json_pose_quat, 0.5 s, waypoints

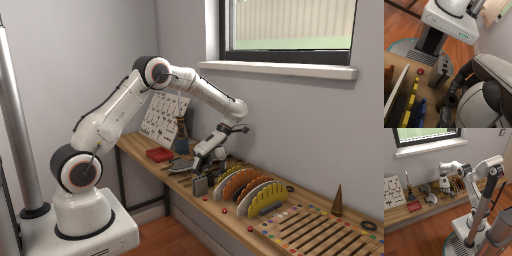R 549 35 31, -3 -10 -99, -97 25 0, 14, tips 24 41 154, 25 90 157, 9 62 93, -14 58 83, -30 58 75. Base. Camera -50 -785 555, 51 81 -29, 84 -55 -4
{"arm": {"position": [0.549, 0.035, 0.031], "rotation": [0.042, 0.611, -0.790, 0.032], "gripper": 0.014, "thumb": [0.024, 0.041, 0.154], "index": [0.025, 0.090, 0.157], "middle": [0.009, 0.062, 0.093], "ring": [-0.014, 0.058, 0.083], "little": [-0.030, 0.058, 0.075]}, "base": [0.000, 0.000, 0.000]}

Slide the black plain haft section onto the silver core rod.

{"arm": {"position": [0.549, 0.035, 0.058], "gripper": 0.000, "thumb": [0.025, 0.048, 0.152], "index": [0.026, 0.083, 0.154], "middle": [0.009, 0.064, 0.089], "ring": [-0.014, 0.060, 0.080], "little": [-0.030, 0.059, 0.073]}}
